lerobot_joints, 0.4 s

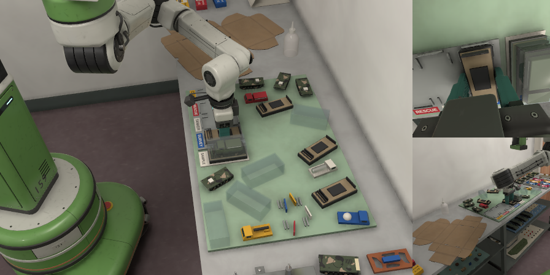R joints -97 78 112 127 -67 -81 -56, 570 153 30, -1 0 -100, 36 -93 0, 47. Torso joints 314. Base. Camera 802 -723 935, -22 67 -71, 97 23 -8
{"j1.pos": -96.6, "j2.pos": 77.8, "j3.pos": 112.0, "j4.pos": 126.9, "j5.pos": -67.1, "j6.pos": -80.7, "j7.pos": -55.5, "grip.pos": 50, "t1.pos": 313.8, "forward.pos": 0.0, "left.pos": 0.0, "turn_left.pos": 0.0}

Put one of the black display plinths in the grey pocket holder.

{"j1.pos": -97.1, "j2.pos": 78.4, "j3.pos": 111.1, "j4.pos": 128.0, "j5.pos": -67.4, "j6.pos": -81.1, "j7.pos": -55.8, "grip.pos": 41, "t1.pos": 313.6, "forward.pos": 0.0, "left.pos": 0.0, "turn_left.pos": 0.0}
